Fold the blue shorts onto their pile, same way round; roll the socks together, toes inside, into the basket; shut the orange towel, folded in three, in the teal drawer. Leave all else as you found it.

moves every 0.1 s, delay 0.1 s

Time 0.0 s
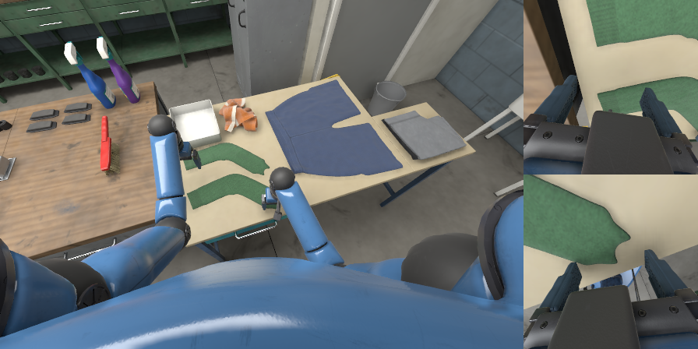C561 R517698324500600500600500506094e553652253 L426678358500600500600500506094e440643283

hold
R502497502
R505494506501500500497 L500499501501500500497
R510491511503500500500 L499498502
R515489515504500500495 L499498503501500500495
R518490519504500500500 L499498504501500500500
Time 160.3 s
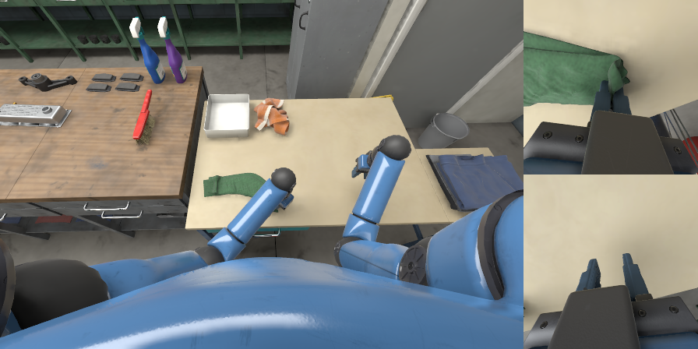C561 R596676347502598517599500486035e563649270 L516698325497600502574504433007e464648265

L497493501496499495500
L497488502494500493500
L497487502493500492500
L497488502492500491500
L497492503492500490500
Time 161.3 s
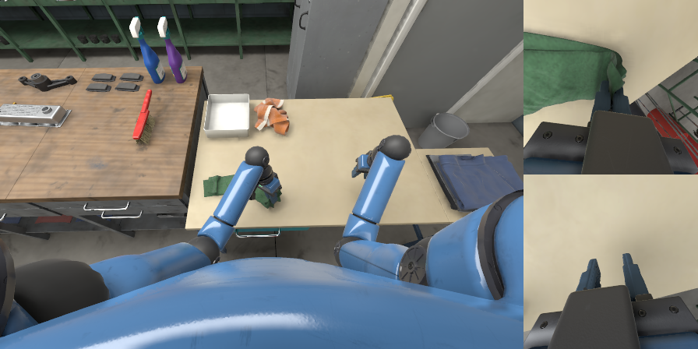C561 R596676347502598517599500486035e563649270 L513691327527593476569464438007e461647271

L495498504491500490500
L495498504491500491500
L495498504492500491500
L496498504492500491500
L496501504492500491500
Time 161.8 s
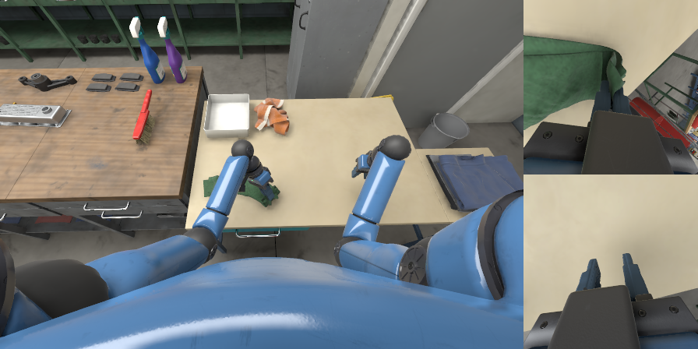C561 R596676347502598517599500486035e563649270 L510690330543582461561442445007e458645276

L495503504492500490500
L495504504492500490500
L495505504492500491500
L496506504492500492500
L497506503493500493500
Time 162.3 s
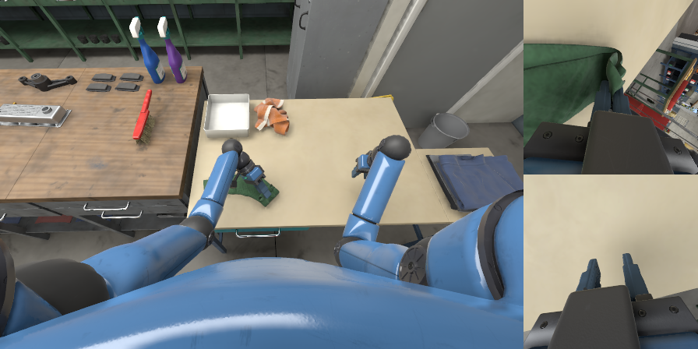C561 R596676347502598517599500486035e563649270 L507692332556565449548424456007e456642284

L497504502495500495500
L498503501497500496500
hold
hold
hold
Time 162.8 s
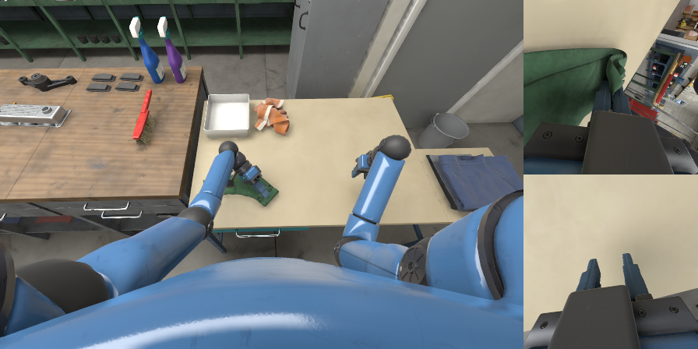C561 R596676347502598517599500486035e563649270 L506694333561557445542418462007e455639289

L500500500
L500500500500500500505
L500499500
L501498499500500500509
L501497499
L501497499500500500517
L501498499
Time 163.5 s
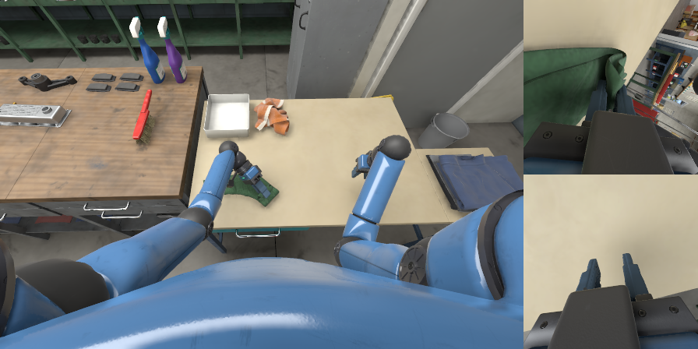C561 R596676347502598517599500486035e563649270 L507693333561557445542418462022e455640289

L501498499
L498496502
L494494505
L490490508
L489488509501500501504
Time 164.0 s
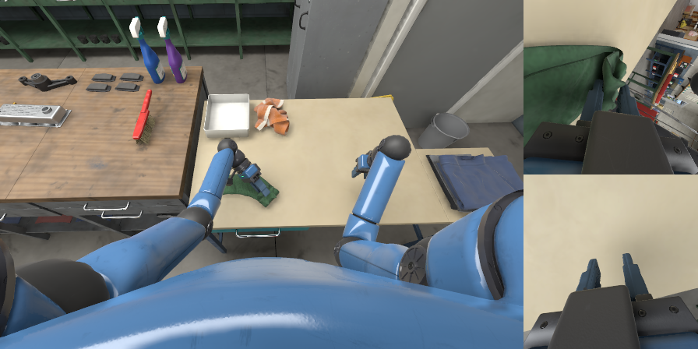C561 R596676347502598517599500486035e563649270 L505691334561557445542418462024e455640289

L492489507503500504500
L496491503505500507509
L499493501508500509500
L499494500509500510506
L499495499509500511500
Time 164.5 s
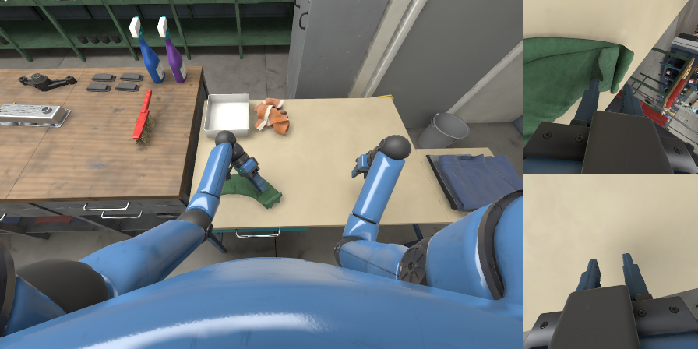C561 R596676347502598517599500486035e563649270 L502686337554569452551428454039e455641287

L499495500510500511505
L500496500510500510500
L500497500509500510506
L500499499509501511500
L500500499509501511504
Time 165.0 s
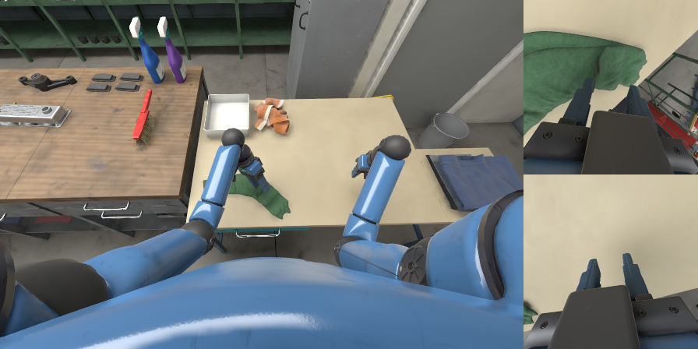C561 R596676347502598517599500486035e563649270 L502683337538586466564449442050e457644281

L500501499510500511500
L501501499510500511504
L502501498509500511500
L503501497509500511504
L504501496510500511500
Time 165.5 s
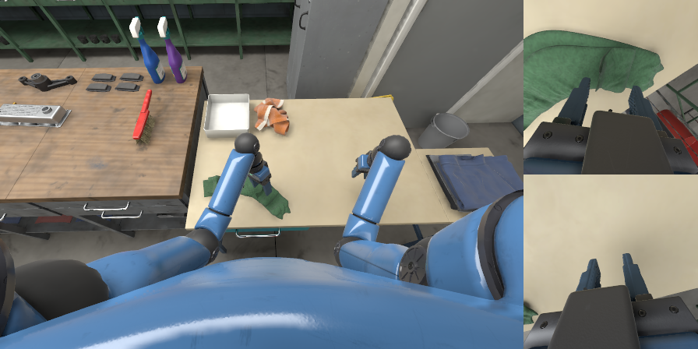C561 R596676347502598517599500486035e563649270 L502684336518597483572475435062e460645275

L504501496510500510504
L505501495510500510500
L505501495509500511500
L505501496508500510500
L505502496507500508504
